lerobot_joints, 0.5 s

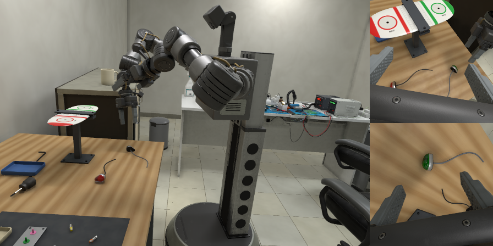R joints 113 9 -127 99 -35 24 -38, 498 -24 145, -12 30 -95, -66 69 30, 84. L joints 95 63 -60 136 -66 -2 -60, 495 222 359, 58 -56 -59, -73 -69 -5, 110. Torso joints 665. Base. Camera 466 1199 525, -19 -94 -30, -98 18 7
{"right_j1.pos": 113.1, "right_j2.pos": 9.4, "right_j3.pos": -126.7, "right_j4.pos": 99.5, "right_j5.pos": -35.4, "right_j6.pos": 24.1, "right_j7.pos": -37.5, "right_grip.pos": 76, "left_j1.pos": 94.8, "left_j2.pos": 63.1, "left_j3.pos": -60.3, "left_j4.pos": 135.8, "left_j5.pos": -65.8, "left_j6.pos": -2.2, "left_j7.pos": -59.8, "left_grip.pos": 100, "t1.pos": 665.3, "forward.pos": 0.0, "left.pos": 0.0, "turn_left.pos": 0.0}

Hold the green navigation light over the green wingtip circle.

{"right_j1.pos": 104.8, "right_j2.pos": 12.1, "right_j3.pos": -126.6, "right_j4.pos": 97.6, "right_j5.pos": -27.9, "right_j6.pos": 19.1, "right_j7.pos": -79.1, "right_grip.pos": 76, "left_j1.pos": 94.6, "left_j2.pos": 63.1, "left_j3.pos": -60.4, "left_j4.pos": 135.8, "left_j5.pos": -65.7, "left_j6.pos": -2.3, "left_j7.pos": -59.9, "left_grip.pos": 100, "t1.pos": 666.1, "forward.pos": 0.0, "left.pos": 0.0, "turn_left.pos": 0.0}
